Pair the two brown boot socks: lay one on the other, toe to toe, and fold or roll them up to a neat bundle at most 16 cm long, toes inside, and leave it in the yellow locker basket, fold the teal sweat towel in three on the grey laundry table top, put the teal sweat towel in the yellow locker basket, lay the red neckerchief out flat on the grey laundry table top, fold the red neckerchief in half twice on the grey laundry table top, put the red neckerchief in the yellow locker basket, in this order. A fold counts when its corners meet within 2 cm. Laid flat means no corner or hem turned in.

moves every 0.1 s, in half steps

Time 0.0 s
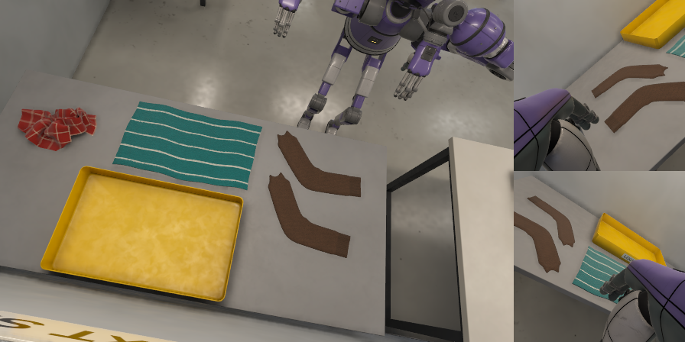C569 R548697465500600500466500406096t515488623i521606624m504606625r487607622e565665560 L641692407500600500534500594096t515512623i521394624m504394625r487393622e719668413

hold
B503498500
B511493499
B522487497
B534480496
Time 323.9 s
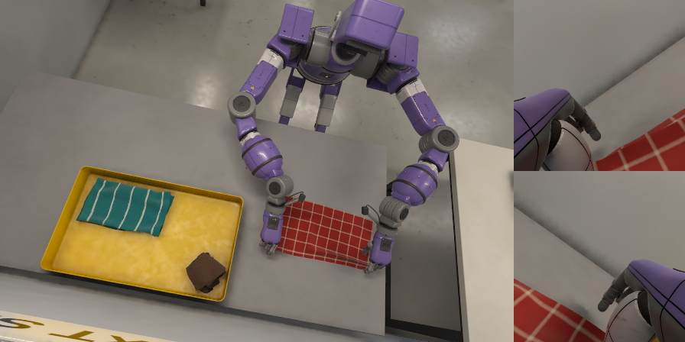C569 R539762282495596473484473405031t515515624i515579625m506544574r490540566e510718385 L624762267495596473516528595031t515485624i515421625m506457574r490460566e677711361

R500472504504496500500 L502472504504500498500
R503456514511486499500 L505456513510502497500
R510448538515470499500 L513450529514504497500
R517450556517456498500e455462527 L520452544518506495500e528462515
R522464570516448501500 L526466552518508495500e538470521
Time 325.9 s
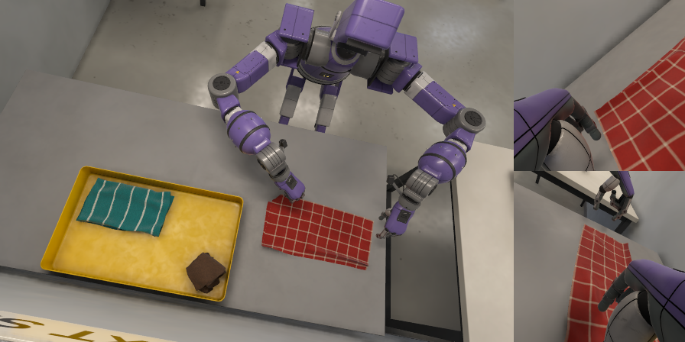C569 R555751324500600500584500445033t515514625i515580625m506544574r490540566e494712397 L636751296500600500531500595033t515486624i515420625m506457574r490460566e696702373

R523526493500478500500t500497500 L500528496502498499500
R535542489501466502500 L500544491502496499500
R541552488501460502500e546520463 L499554489502496499500
R531556491501468502500 L499556494502496499500
R520550495501482502500 L498550496e493512495
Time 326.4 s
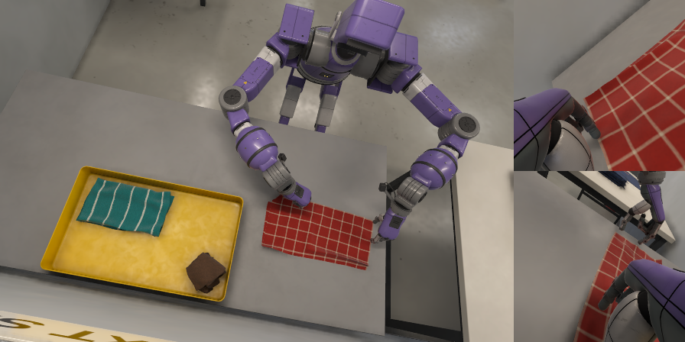C569 R563762322499600500595501470035t515512625i515582625m506544574r490540566e504717390 L636762294501600502528498596035t515488624i515418625m506457574r490460566e694706371

R508534498500492500500 L499534498
R502520499 L500520500
L501510502
R498508501
hold
Li500500501
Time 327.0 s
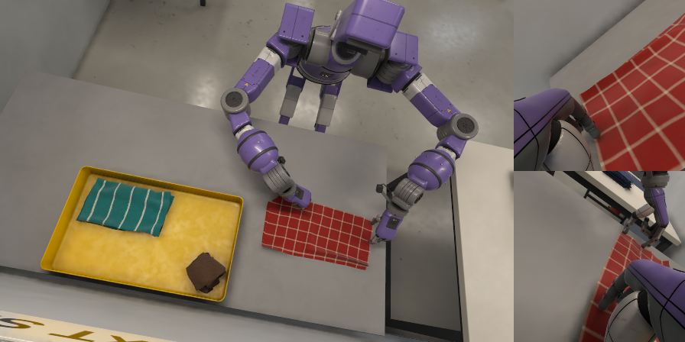C569 R564766322499600500596501473036t515512625i515581625m506544574r490540566e505719389 L635766294501600500528500596035t515488624i515418625m506457574r490460566e694707371

Rt500504500i500496501 Lt500495500i500504501
R499508498501502502500t500505500i500495500 L503510501t500494500i500505500
R499510498t500505500
Rt500505500i500495500 L503512501t500496500i500505500
Ri500495500 Li500505500
Lt500497500
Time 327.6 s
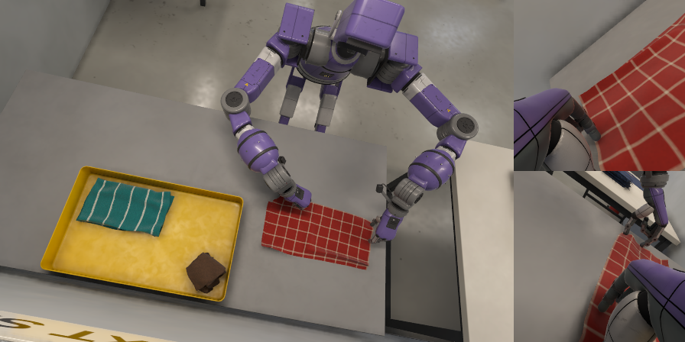C569 R564766321499600500596501473029t515517625i514579625m506544574r490540566e505719389 L635766294500600500528500596028t515482624i514421625m506457574r490460566e694707371

Rt501504500i501494500 Lt500496500i501505500
R496512502t500504500 Lt500496500i501505500
Rt500505500i501494500 Lt500496500
Rt500505500 Lt500496500i500505500
Rt500505500i500494500 Lt500496500
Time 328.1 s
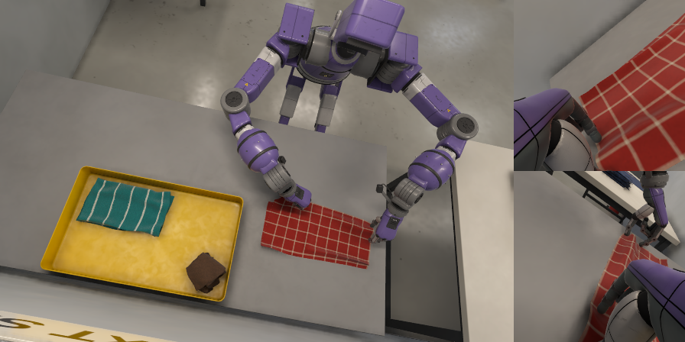C569 R564766321499600499596501473023t514521625i515576626m506544574r490540566e505719389 L635766294500600500528500596022t515477625i515424625m506457574r490460566e694707371

R497512499t500505500 Lt500496500i500505500
Rt501505500i501493500 Lt500496500
Rt501506500i501493500 Lt499496500i500505500
R496510500i501492500 Lt499496500i500505500
Rt500505499i500492499 Lt499495500i500505500
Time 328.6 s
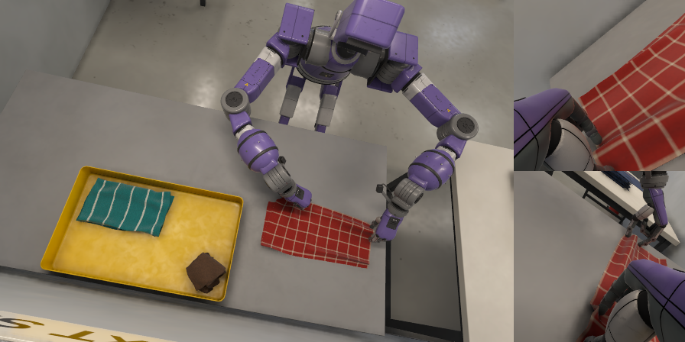C569 R564766321500600500596500473015t515528625i515573626m506543574r490540566e505719389 L635766294500600500528500596015t516472625i515427625m506457574r490460566e694707371

R496512502t500505500i500490499 Lt500495500i501505500
Lt499495500i500506500
Rt500503500 Lt499495500
Rt500505499i501491499 Lt499495500i500506500
Ri501491499 Lt499495500i501506500
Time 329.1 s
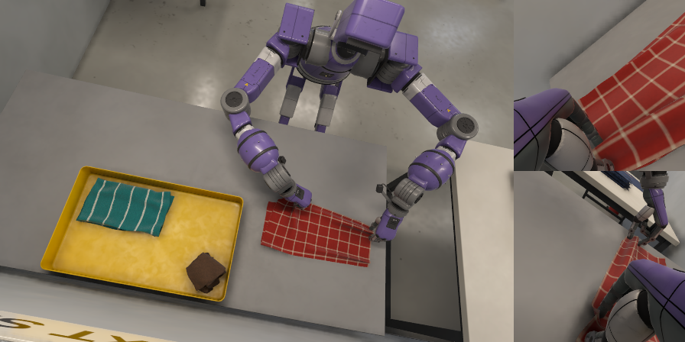C569 R565766321500600499596500473007t515534624i514570626m506543574r490540566e505719389 L635766294500600500528500596006t516465625i515432626m506457574r490460566e694707371

Rt500504500 Lt499495500i501506500
Ri501491499 Lt499495500i501507500
Rt500502500i501490499 L503512501t498494500i500506500
Rt500504500 Lt498493500i500507500
Ri502489499 Lt498493499i500507499
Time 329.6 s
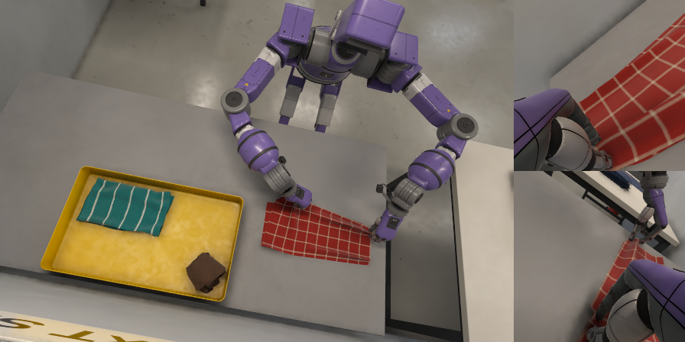C569 R565766321500600499596500473001t515539624i514567627m506543574r490540566e505719389 L635766294500600500528500596000t517459626i515440626m506457574r490460566e694707371

Rt500503500i501493498 Lt498494499i501507500
Rt500504500 Lt499490497i502511498
Rt500505500i501494498 L505512502t500480493i503520493m500500497r500500497
Rt500505500i501496499 Lt502470488i505528488
Ri501497499 Lt502470487i506528487m501500497r500500497
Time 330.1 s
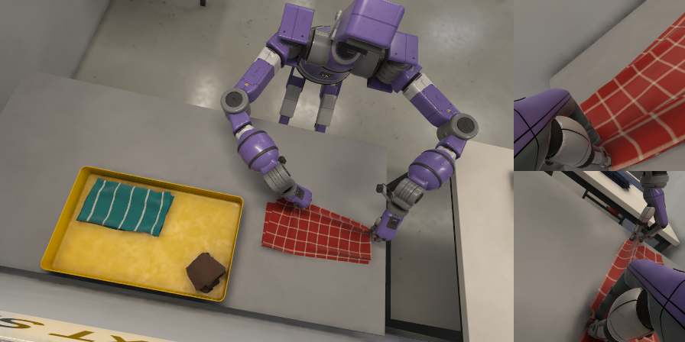C569 R565766321500600499596500473000t515545625i515565626m506544575r490540566e505720389 L635765294500600500528500596000t516457626i516444626m506457572r490460563e694707371

Rt500503500i501496499 L503512501m501500497r500500497
Rt501508496i502486496m500500498r500500499 Lm500500497
Rt502516492i504477493m500500497r500500497 Lm500500497r500500497
Rt502523489i505471489m500500497 Li505527487m500500497r500499497
Rt502521491m500500497r500500497 Lm500500497
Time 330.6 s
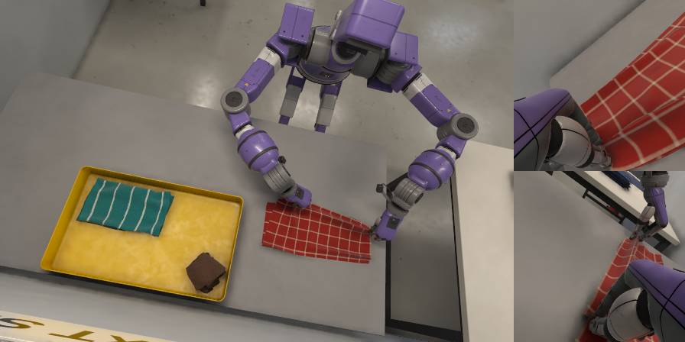C569 R565766321500600499596500473000t517548623i516562626m506544572r490540563e505719389 L635765294500600501528499596000t516457626i516444626m506456567r490459559e694707371

Rt501520491m500500497r500500497 Lm500500497r500499497
Rm500500497 Lm500500497
Rm500500497r500500497 Lm500499498r500499498
R497510499m500500497r500501497 L503510501m500499498
R497496499m500500497 L503496501r500499499
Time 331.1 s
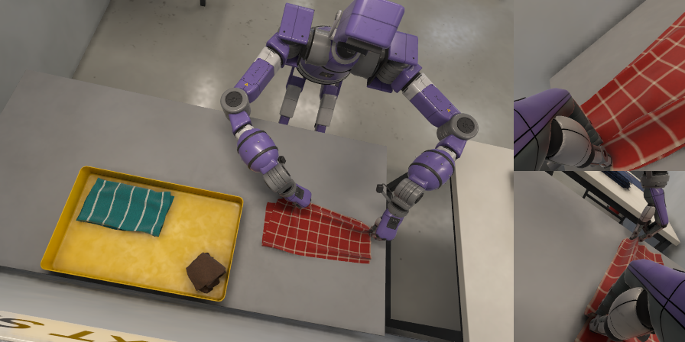C569 R564766322499600500596501473000t516549623i515563626m507544567r490541558e505719389 L635765294501600501528499596000t517457626i517445626m506455563r490458556e694707371

R497474499m500500497r500501498 L503474501
R500438500m500500497r500501498 L501438502
R501406502 L498406505
R499392507500504500500m500501498r500501499 L499390516500502500500
R498388514500508500500r500501499e487440505 L498388528500506500500e516456514
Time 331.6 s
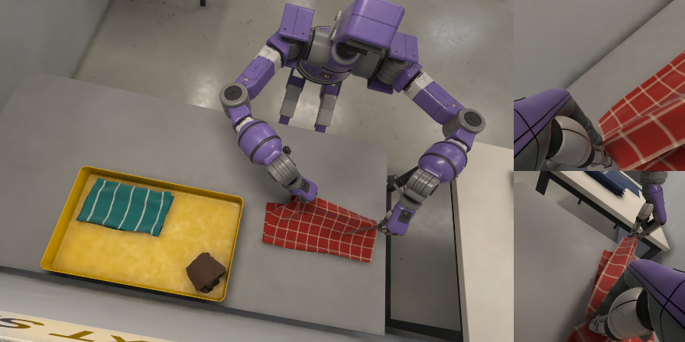C569 R564745322499600500596501471000t516549623i515563626m507545563r490542556e505712388 L635745296501600501529499596000t517457626i517444626m506455563r490457556e695701372

R497394521502512499500e489464505 L499394543500508500500e520458521
R497398526501514497500e482448514 L499398556498508501500e522464525
R497406529501514497500 L499404561498508501500
R496402531499516498500 L499404564498510501500
R498406532499516498500 L499406564501510502500
